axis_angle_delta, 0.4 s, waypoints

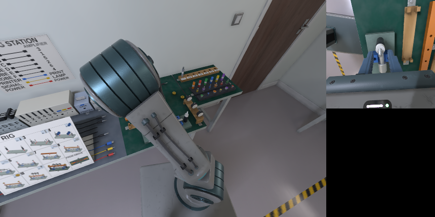R 393 190 136, 0 0 -100, 97 23 0, 31. Base. Head -9 52. Camera -2 139 771, 61 -9 -78, -15 -99 0

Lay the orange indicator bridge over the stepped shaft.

position: 4.5 -0.3 3.9; rotation: 0.22 -0.27 0.94 0.5; gripper: 4.1
head: 0.1 0.0
